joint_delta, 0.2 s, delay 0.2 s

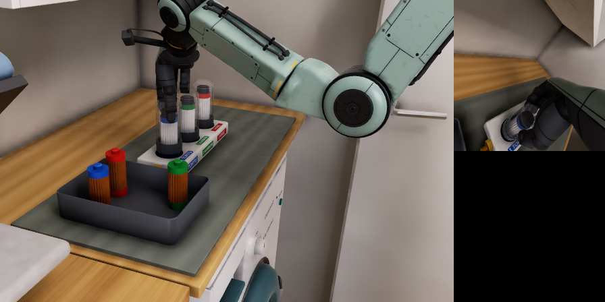R joints -14 19 96 -29 -91 46, 669 58 151, 0 0 -100, 78 -63 0, 47, tips 17 19 148, 31 86 150, 8 86 150, -13 51 67. Torso joints 825. Camera -36 692 474, 59 -70 -41, -75 -66 4

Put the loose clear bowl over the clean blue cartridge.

R461599340398335842485t505524497i499487498m500487496r500499501
